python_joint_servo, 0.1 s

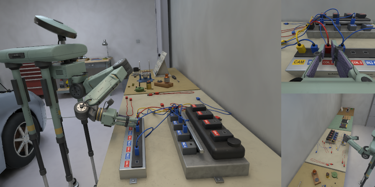R joints -1 114 105 119 131 115 -128, 695 -281 75, 91 28 -30, 29 -96 0, 18. Torso joints 593. Base. Camera 976 -1020 447, -29 91 -29, 96 28 -8
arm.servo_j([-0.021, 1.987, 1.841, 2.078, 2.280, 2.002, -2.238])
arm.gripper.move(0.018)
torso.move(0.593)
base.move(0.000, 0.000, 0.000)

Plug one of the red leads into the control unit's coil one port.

arm.servo_j([-0.017, 1.987, 1.847, 2.079, 2.287, 2.006, -2.240])
arm.gripper.move(0.031)
